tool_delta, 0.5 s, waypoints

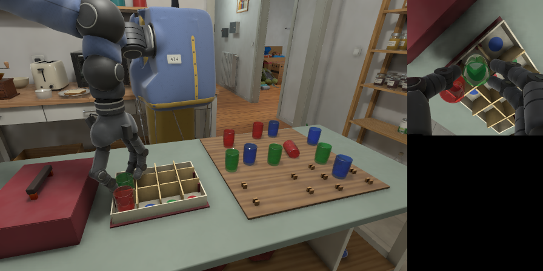R -204 331 456, 1 100 0, 47 0 88, 44, tips 0 -34 176, 15 33 178, -15 32 178. Base. Camera 404, 0 42 91, 100 -1 0

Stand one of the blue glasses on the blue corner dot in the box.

R481527464500500500525t500488500i500513500m500513500 B500500500
